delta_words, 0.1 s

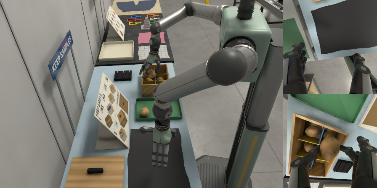R 25 878 1403, -13 99 -5, -90 -13 -42, 48, tips 0 -33 144, 23 78 145, 0 32 146, -23 79 145. L 48 822 671, 0 100 0, 23 0 97, 126, tips 0 76 145, 23 -74 147, 0 -74 147, -23 -74 147. Base. Camera 1052, -3 60 80, 100 5 0

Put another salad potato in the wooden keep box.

R right 16 up 2 away 47 ccw 4 close 15t500532488i500500500m500452477r500500500 L right 0 tipaway 0 B500500500
